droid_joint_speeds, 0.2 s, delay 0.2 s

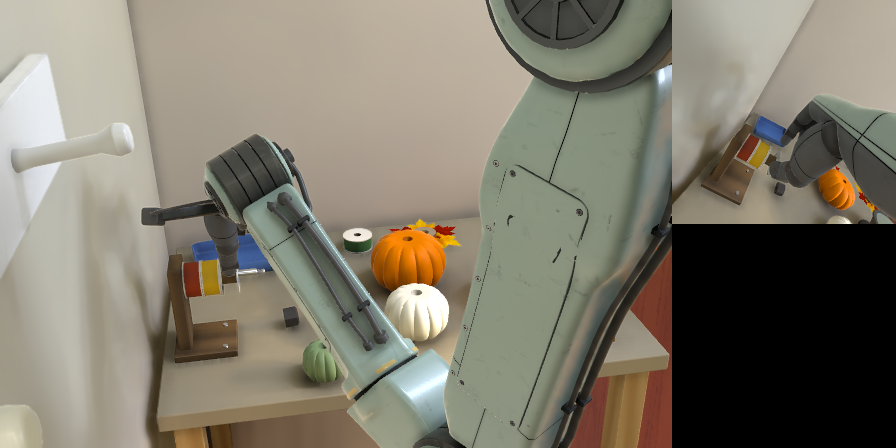R joints -8 5 122 -25 -76 30, 635 4 153, 34 -7 -94, 84 -41 34, 18, tips 20 30 148, 20 82 150, 8 52 90, -13 48 80. Torso joints 531. Camera -188 354 613, 76 -48 -44, -55 -83 -5

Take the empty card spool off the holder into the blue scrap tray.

[0.02, -0.04, -0.19, -0.02, 0.23, 0.09, 0.84, 0.000, 0.000, 0.000, 0.000, 0.000, 0.000, 0.000, 0.000, 0.000, 0.000, 0.000, 0.000, 0.000]
